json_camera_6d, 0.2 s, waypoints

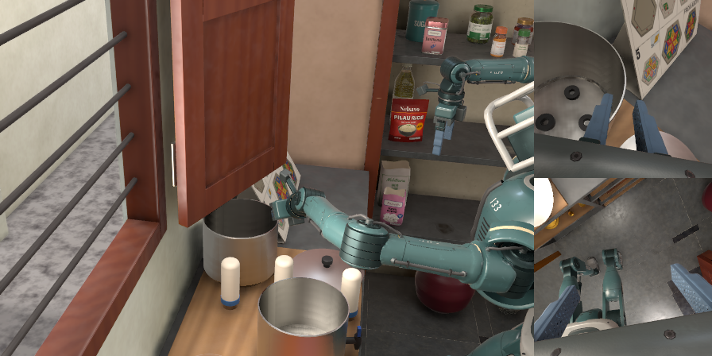R 488 -99 1796, -3 88 47, 47 -40 79, 110. L 38 93 1750, -32 18 93, 93 -15 35, 26. Base. Camera 1092, 3 -88 -47
{"right": {"position": [0.488, -0.099, 1.796], "rotation": [-0.883, -0.244, 0.402, 0.469, -0.399, 0.788], "gripper": 0.110}, "left": {"position": [0.038, 0.093, 1.750], "rotation": [-0.198, -0.973, 0.120, 0.926, -0.145, 0.348], "gripper": 0.026}, "base": [0.000, 0.000, 0.000]}

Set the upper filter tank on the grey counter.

{"right": {"position": [0.488, -0.099, 1.796], "rotation": [-0.883, -0.244, 0.402, 0.469, -0.399, 0.788], "gripper": 0.110}, "left": {"position": [0.028, 0.098, 1.778], "rotation": [-0.204, -0.972, 0.118, 0.926, -0.153, 0.344], "gripper": 0.026}, "base": [0.000, 0.000, 0.000]}
